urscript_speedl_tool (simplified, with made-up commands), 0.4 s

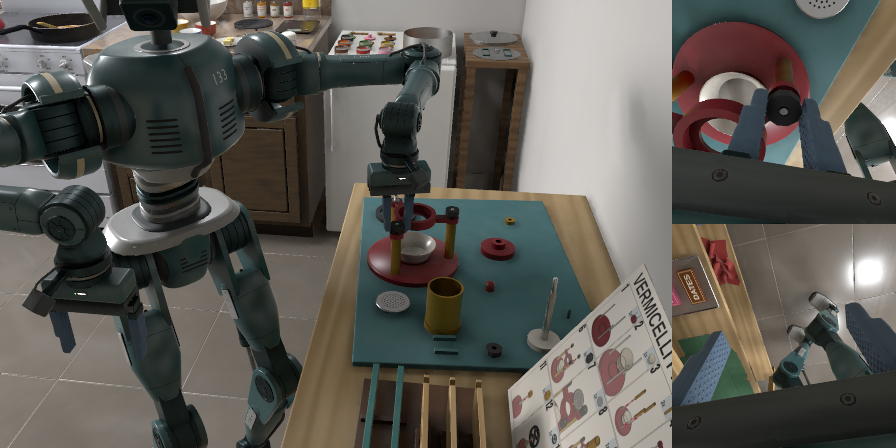R -333 594 690, -1 100 -1, -99 -1 13, 96. L 110 617 1062, 1 100 -1, -100 1 -9, 27. Base. Camera 1608, -1 50 86, 100 1 0

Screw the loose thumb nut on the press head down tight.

right: speedl(in_tool([0.000, 0.000, 0.000, 0.00, 0.00, 0.00]), a=5)
right: rq_move(33)
left: speedl(in_tool([0.000, 0.001, 0.000, 0.00, 0.00, 0.03]), a=5)
left: rq_move(170)
set_base([0.000, 0.000, 0.000])
